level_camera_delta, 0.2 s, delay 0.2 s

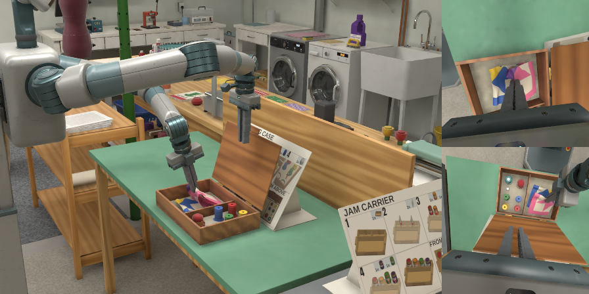R 77 617 1806, -1 100 0, -50 0 86, 14. L -101 838 1882, 22 97 13, 84 -25 49, 2. Base. Camera 913, 0 34 94, 100 0 0

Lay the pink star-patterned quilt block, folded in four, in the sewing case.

R500500500 L465529480502500496501 B500500500
